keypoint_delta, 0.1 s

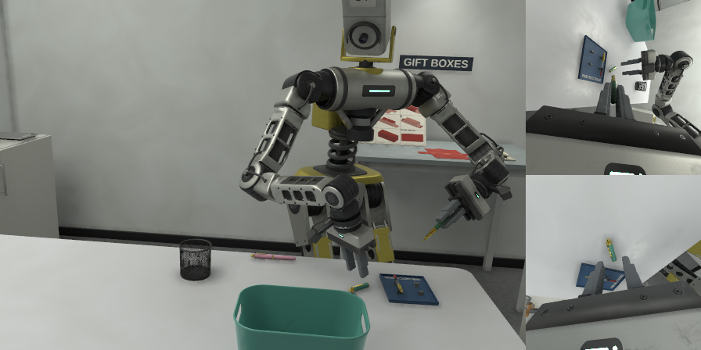R 237 470 995, 29 94 18, -53 0 85, 32. L 462 378 1085, -73 50 -46, -60 -79 10, 10. Base. Camera 528, 1 25 97, 100 -3 0

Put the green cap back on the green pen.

R501502500499501501499501501 L500500500503504500497497500 B500500500
